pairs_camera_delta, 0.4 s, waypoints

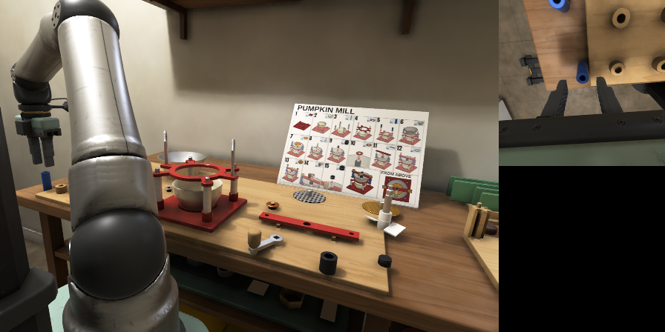R -566 -14 777, -5 96 26, 92 15 -36, 40. Base. Camera 1117, 5 -96 -26

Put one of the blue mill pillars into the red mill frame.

position x=-2 y=+44 z=+12 rotation rx=-0.2 ry=+0.0 rz=+0.0 | base forward=+0 left=+0 turn_left=+0.0
